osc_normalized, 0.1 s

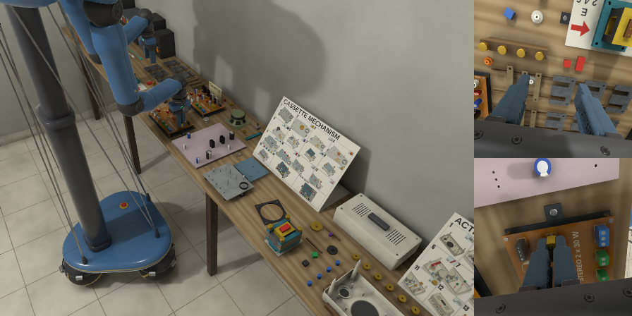R 393 -49 32, 0 0 -100, -100 -1 0, 10. L 445 369 181, 0 0 -100, 0 100 0, 60. Base. Camera -253 -1360 1068, 46 60 -65, 82 -58 4

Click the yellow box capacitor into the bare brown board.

[0.000, 0.001, -0.010, 0.000, 0.000, 0.000, 1.00, 0.000, 0.000, 0.000, 0.000, 0.000, 0.000, -0.27, 0.000, 0.000, 0.000]
